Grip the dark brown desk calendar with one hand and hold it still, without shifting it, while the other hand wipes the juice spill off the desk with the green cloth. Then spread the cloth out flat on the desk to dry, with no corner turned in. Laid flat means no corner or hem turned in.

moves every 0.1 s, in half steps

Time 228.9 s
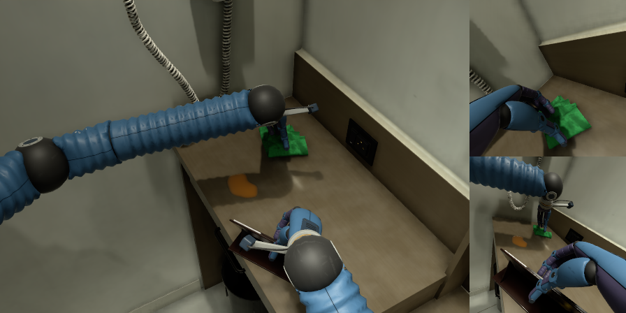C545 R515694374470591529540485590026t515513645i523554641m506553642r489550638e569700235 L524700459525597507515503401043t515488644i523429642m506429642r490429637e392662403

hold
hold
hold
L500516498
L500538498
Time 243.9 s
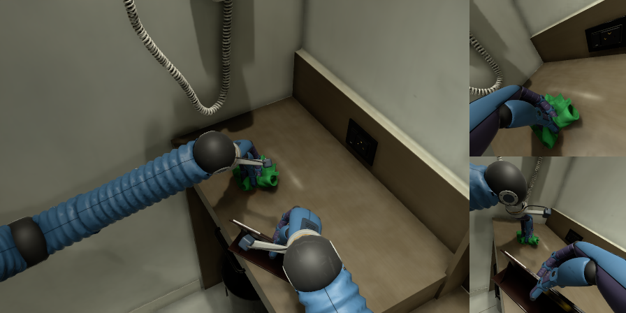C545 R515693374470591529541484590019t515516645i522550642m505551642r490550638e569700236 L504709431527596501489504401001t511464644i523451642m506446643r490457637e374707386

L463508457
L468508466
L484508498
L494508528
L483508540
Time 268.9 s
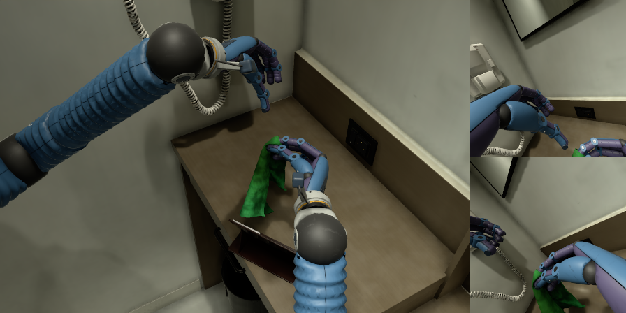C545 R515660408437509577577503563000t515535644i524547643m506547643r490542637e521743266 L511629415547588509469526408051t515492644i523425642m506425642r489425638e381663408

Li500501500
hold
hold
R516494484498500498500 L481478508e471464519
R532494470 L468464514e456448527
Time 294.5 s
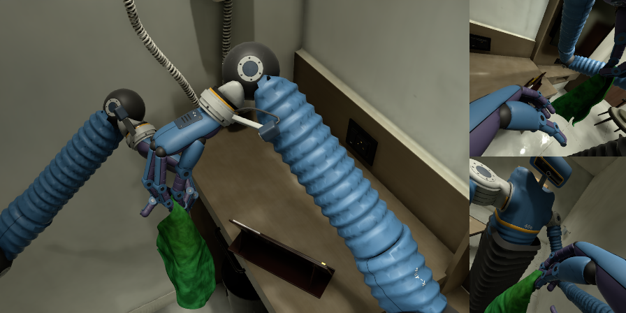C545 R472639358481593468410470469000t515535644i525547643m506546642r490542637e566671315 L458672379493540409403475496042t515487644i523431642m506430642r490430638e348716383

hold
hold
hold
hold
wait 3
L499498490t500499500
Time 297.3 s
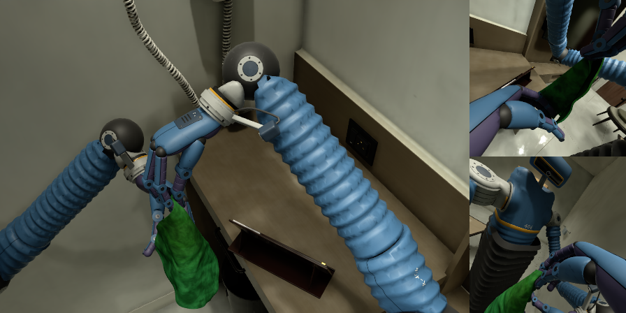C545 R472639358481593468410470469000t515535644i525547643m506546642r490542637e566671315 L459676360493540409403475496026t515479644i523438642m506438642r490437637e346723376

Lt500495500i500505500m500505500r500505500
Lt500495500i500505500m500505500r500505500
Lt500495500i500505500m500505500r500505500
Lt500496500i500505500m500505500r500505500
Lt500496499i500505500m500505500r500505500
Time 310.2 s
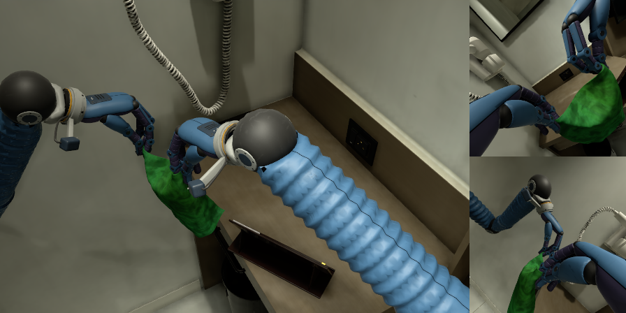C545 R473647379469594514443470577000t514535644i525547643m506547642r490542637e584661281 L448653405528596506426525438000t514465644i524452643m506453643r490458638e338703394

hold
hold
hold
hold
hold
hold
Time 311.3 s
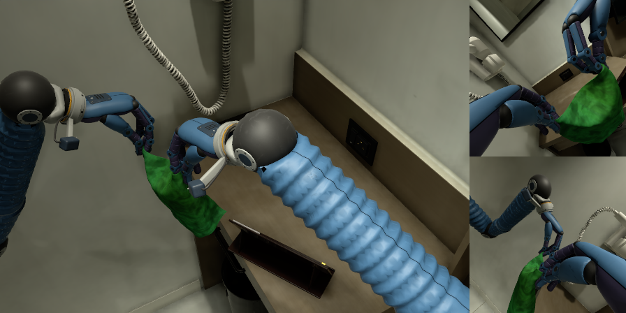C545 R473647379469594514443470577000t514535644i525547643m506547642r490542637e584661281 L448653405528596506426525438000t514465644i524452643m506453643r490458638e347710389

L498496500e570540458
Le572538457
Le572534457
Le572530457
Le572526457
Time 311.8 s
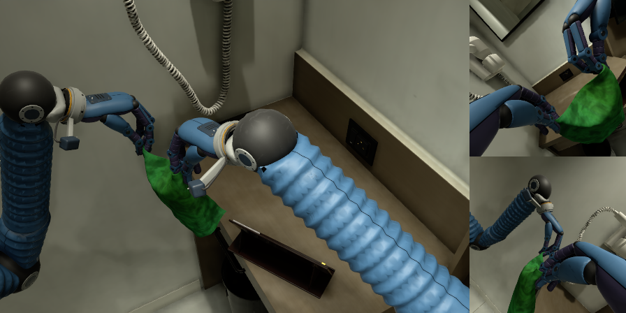C545 R473647379469594514443470577000t514535644i525547643m506547642r490542637e584661282 L448653405528596506426526438000t514465644i524452643m506453643r490458638e366719377

Le570522455
Le559516461
hold
hold
hold
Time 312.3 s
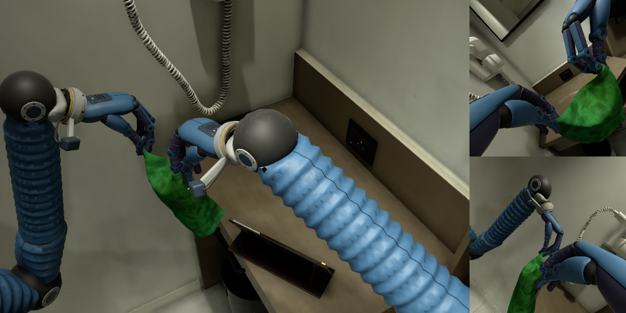C545 R473647379469594514443470577000t514535644i525547643m506547642r490542637e584661282 L448653405528596506426525438000t514465644i524452643m506453643r490458638e378723370

hold
hold
R500502512500514500500 L500490514508496499500e471494519
R503508527502528500500 L502486529518492498500e441486539
R502508533502532498500 L504486535518490498500e428480545
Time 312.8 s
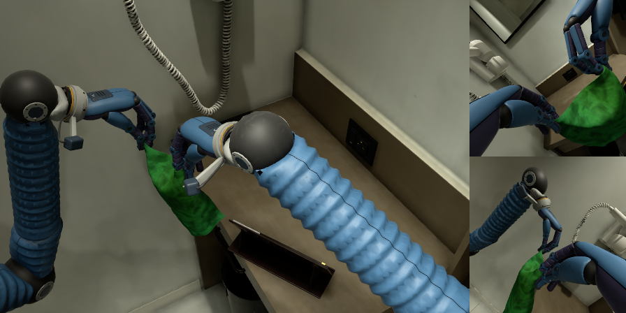C545 R474648382470594517451469582000t514535644i525547643m506547642r490542637e584661283 L449652408527595513427529438000t514465644i524452643m506453643r490458638e372721374

R502506531502532498500 L506488531514492498500e432476542
R505504527502530498500 L508490529512494498500e437474538
R507506523502528498500 L509494527510496497500e441476535
R509504521502528498500 L511496526e445474533
R509502521502530498500 L511498526504498499500e452472530
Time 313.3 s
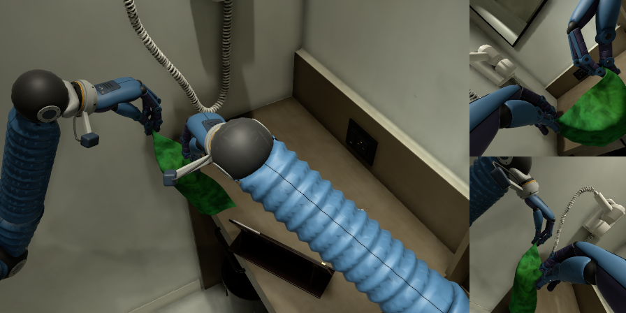C545 R477650390477594526475468592000t514535644i525547643m506547642r490542637e582662287 L451650417527593524431536438000t514465644i524452643m506453643r490458638e355713385

R511500522502530498500 L511500526e471482519
R511502522502528498500 L511502524e491492509
R514502520502528498500 L515500522e484484514
R516502520502530498500 L515502522e473476521
R518502518504530499500 L515502522e482482516
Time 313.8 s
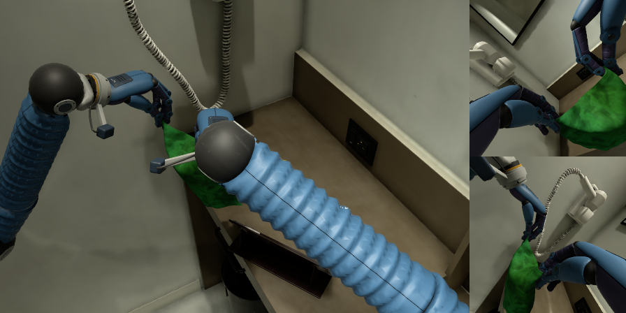C545 R481651396484593532497467594000t514536644i525547643m506548643r490542637e579664293 L455651424527593525431537437000t514465644i524452643m506453643r490458638e349707391

R518504516502528498500 L518504520
R520504515502528498500 L522504517
R523506513502530498500 L524506515
R523508511502530498500 L524506515
R523506511502528498500 L525506513
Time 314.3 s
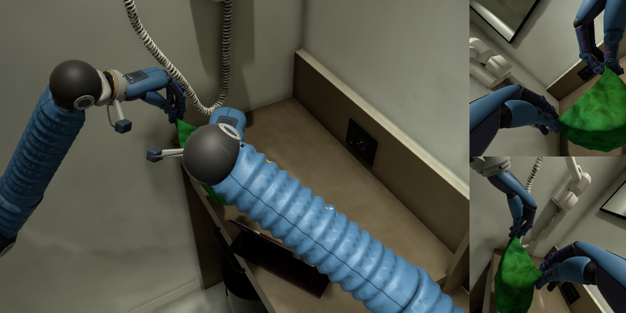C545 R488654401495593537525465590000t514536644i525547643m506548643r490542637e577666297 L462654430527593525431537437000t514465644i524452643m506453643r490458638e351706392

R525508509502528498500 L525508511
R527508508502528498500 L529508510
R530510504500528498500 L531508506e503488508
R528508502500528498500 L530510506e488476519
R516504500502518498500 L516504504e486482514
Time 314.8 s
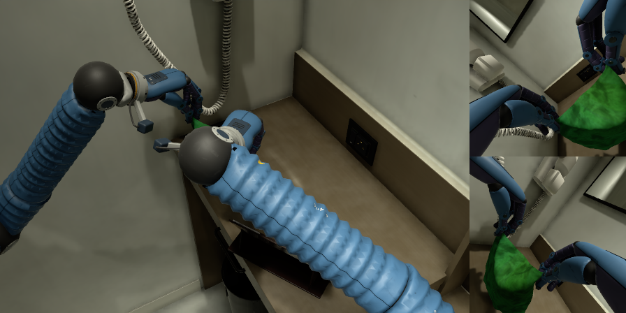C545 R497657403505592538547464580000t513536644i525547643m506548643r490542637e575668299 L471657432527593525431537437000t514465644i524452643m506453643r490458638e353703394

Le496494503
L498496498
hold
hold
hold
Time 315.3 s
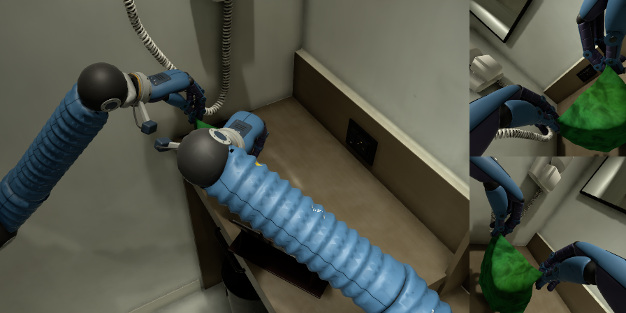C545 R498657403507592539549463579000t513536644i525547643m506548643r490542637e575668299 L471658432528593525432537437000t514465644i524452643m506453643r490458638e352702394

R498496500
hold
hold
hold
hold
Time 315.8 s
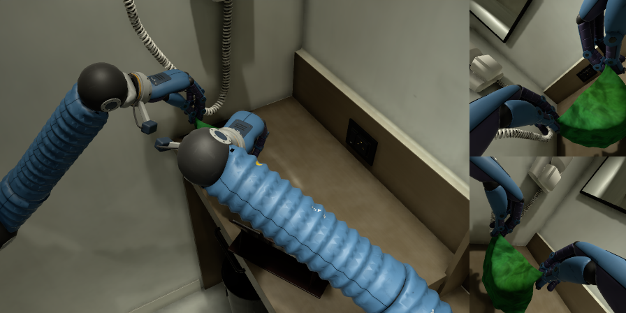C545 R498657403507592539549463579000t513536644i525547643m506548643r490542637e575668299 L471658432528593525432537437000t514465644i524452643m506453643r490458638e352702394

hold
hold
hold
hold
hold
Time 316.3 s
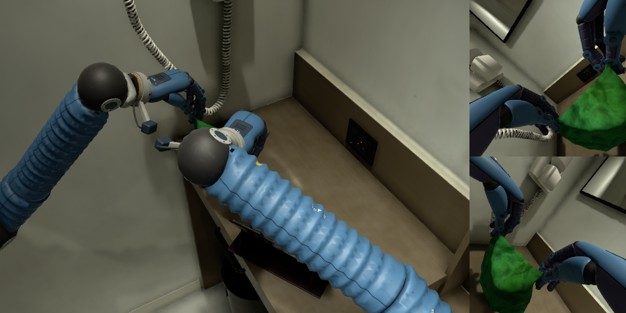C545 R498657403507592539549463579000t513536644i525547643m506548643r490542637e575668299 L471658432528593525432537437000t514465644i524452643m506453643r490458638e352702394

hold
hold
hold
hold
hold
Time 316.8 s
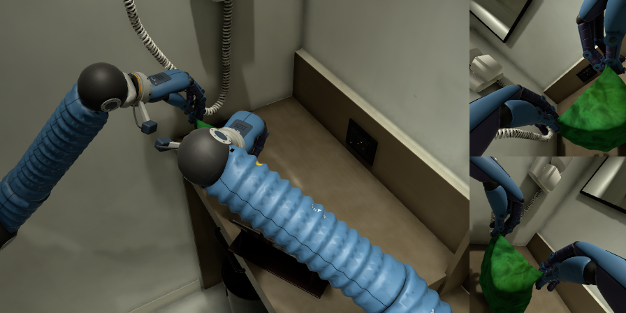C545 R498657403507592539549463579000t513536644i525547643m506548643r490542637e575668299 L471658432528593525432537437000t514465644i524452643m506453643r490458638e352702394

hold
hold
hold
hold
hold
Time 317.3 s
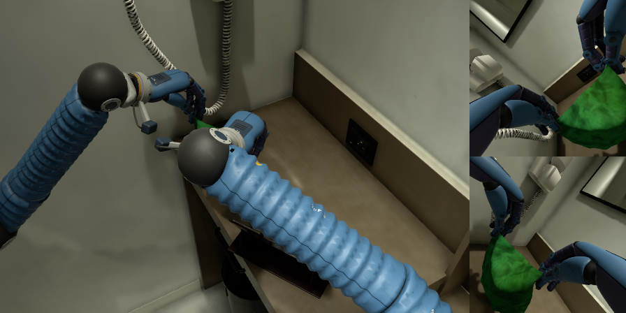C545 R498657403507592539549463579000t513536644i525547643m506548643r490542637e575668299 L471658433528593525432537437000t514465644i524452643m506453643r490458638e352702394

hold
hold
L496496499
R499496496 L494496503
R501496494 L489496507
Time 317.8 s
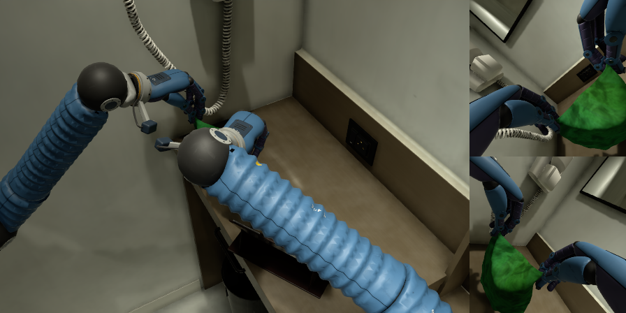C545 R498657403507592539549463579000t513536644i525547643m506548643r490542637e575668299 L471657433528593525432537437000t514465644i524452643m506453643r490458638e352702394

R501496494 L487496508
R501496494 L489496509
L491496505
R499498496
R498498498
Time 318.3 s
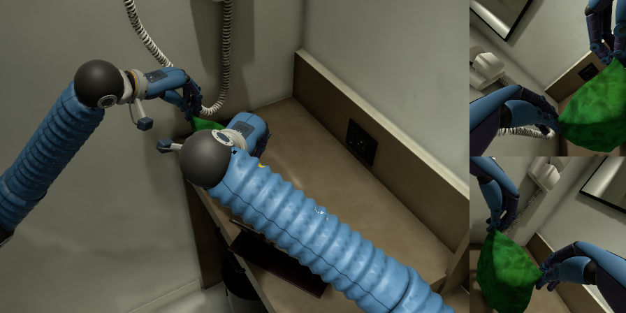C545 R499657402507592539549463579000t513536644i525547643m506548643r490542637e576668298 L469657435528593525432537437000t514465644i524452643m506453643r490458638e350702394

hold
hold
hold
hold
hold
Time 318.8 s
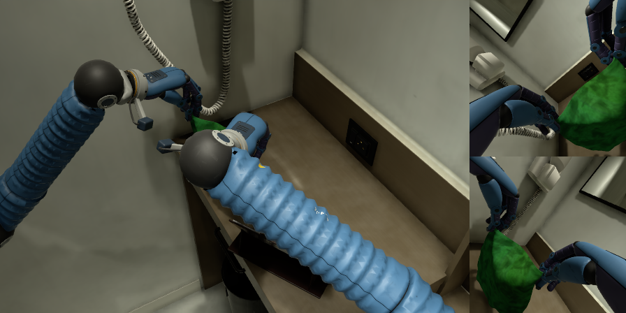C545 R499657402507592539549463579000t513536644i525547643m506548643r490542637e576668298 L469657435528593525432537437000t514465644i524452643m506453643r490458638e350702394

hold
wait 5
R509518509 L509518509
R524538521498500500500e507512475 L524540521
R538542533498500502500e510510469 L538544533498500502500
R547530540e507506475 L547532540e526494501
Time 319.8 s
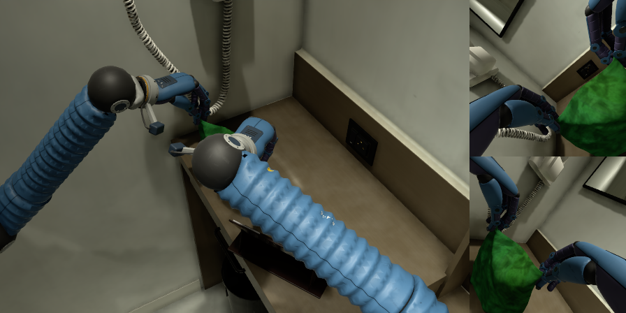C545 R504664406506592538549464579000t513536644i525547643m506548643r490542637e577670294 L474664439527593524431536437000t514465644i524453643m506453643r490458638e353704393

R551524543498500504500e505504478 L553524543498500502500e515466522
R553524545495500505500e504504482 L553524545498500504500e515458526
R553526545495500505500e502506486 L550526547495500505500e523458525
R553528545497500506500e501506490 L553528545495500505500e523452527
R553534543497500506500 L551534545495500505500e528460520
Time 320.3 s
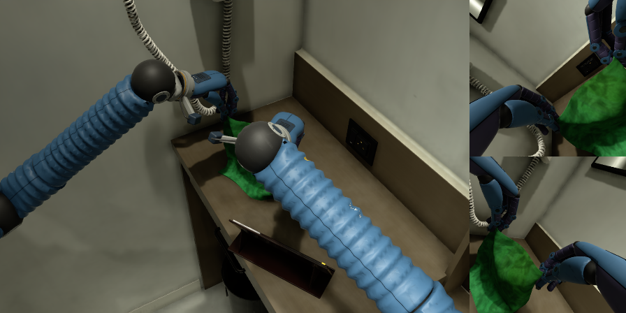C545 R518673419502594534551470581000t513536644i525547643m506548643r490542637e578670290 L489673451522595521430531436000t514465644i524453643m506453643r490458638e358693400

R551536543495500505500 L547536542496500503500e539476507
R547540540495500505500 L547540540496500503500
R544544538495500505500 L546542538496500503500
R542544536497500506500 L542544536495500505500
R538542533497500506500 L538544533495500505500
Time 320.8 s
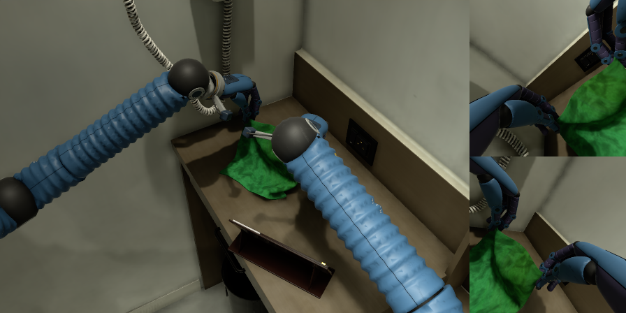C545 R531685430496596529552477582000t513536644i525547643m506548643r490542637e577673289 L502685462517597516428523434000t514465644i524453643m506453643r490458638e369688400

R536544531496502503500 L536544531498500504500
R535544529496502503500 L535544529498500504500
R531542526498500504500 L531542526498500504500
R529540524499500504500 L527538524498500502500
R526538519500500502500 L524538521
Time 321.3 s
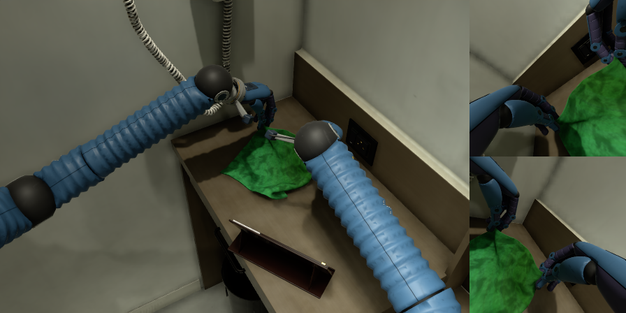C545 R541698437492596526553482583000t513536644i525547643m506548643r490542637e575677291 L511698470513598512427518434000t514465644i524453643m506453643r490458638e380686398

R522536517e495506507 L522536519500500500500
R516534516500500500500e495508507 L518534516
R514530514 L515530512
R513530512 L513530512
R513526512 L511526511
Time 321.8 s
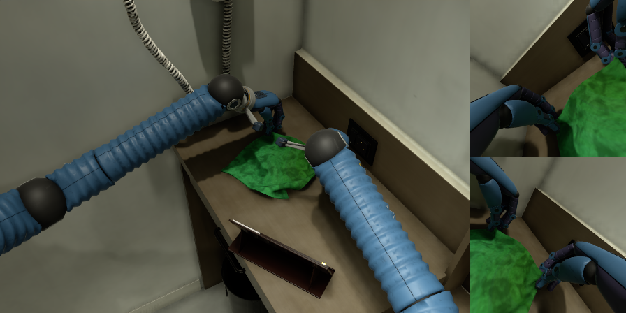C545 R546708442492596525553483583000t513536644i525547643m506548643r490542637e574679291 L516708475513598512427517434000t514465644i524453643m506453643r490458638e386686396

R507516507 L507516507500500500500
hold
hold
L496498498
hold
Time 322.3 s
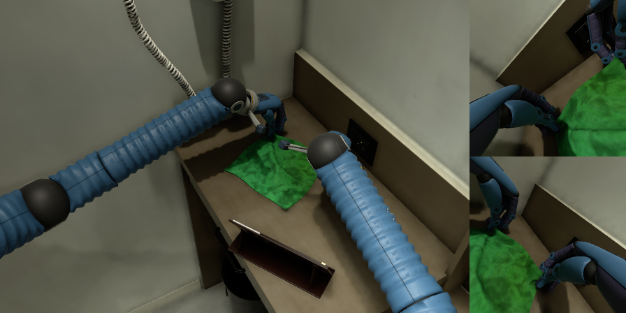C545 R547710443492596526553483583000t513536644i525547643m506548643r490542637e574680292 L518710476513598511427517434000t514465644i524453643m506453643r490458638e387686396

hold
R498496500
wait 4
R498496500t502514499i497492496m500496498r500502500 Lt502485499i497508496m500504497r500498500
Rt502501501i498502498m500504499r499510501 Lt501498500i499498498m500495498r499489501
Rt501487501i500514499m500513499r500515500 Lt501512501i499487499m500486499r500484500
Rt501482500i500516499m500515499r500519500 Lt501518501i499485500m500484500r500481500
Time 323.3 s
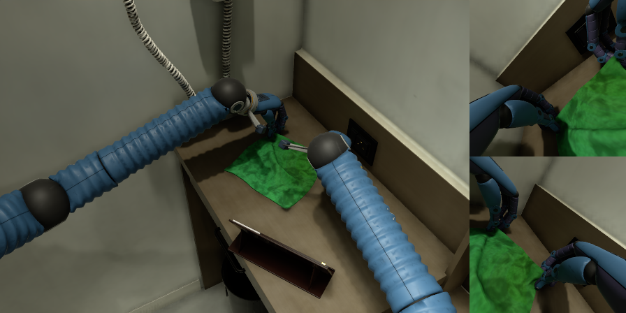C545 R548710443492596526553482583010t515531645i524555642m506557642r489554638e574680292 L518710476513598512427517434010t514469644i523444642m506443642r489445638e387686396

Rt501481500i499515500m500512500r500514500 Lt501520500i500486500m500488500r500487499
Rt500485499i499506500r500508500 Lt501516499i500494500m500495500
Rt500489499m500501500 Lt501512499
hold
hold
Rt499496499
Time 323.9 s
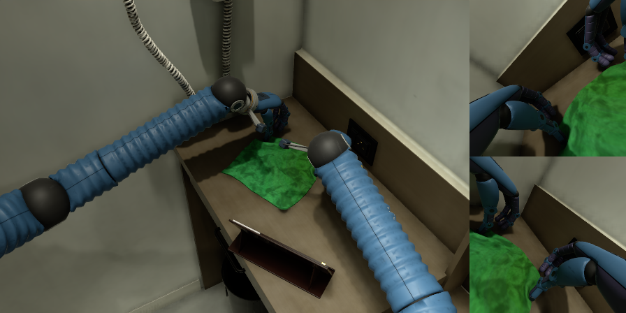C545 R548709443492596526553483583034t516516644i523565642m506565642r489566638e574680292 L518709476513599511427517434035t515485644i523435642m506435642r489435637e387686396

Rt499497499
Lt500504499
Rt499498499 Lt500503499
R498490500t498498499 L498494498t499503500
R500470502t498499499 L502476498t499502500
R501452504 L504460497
R502444500t500501500 L505448495t500497500e513472508
R499440490t501500500i500501500m500501500r500501500 L500448488i500502500m500501500r500502500e507474509
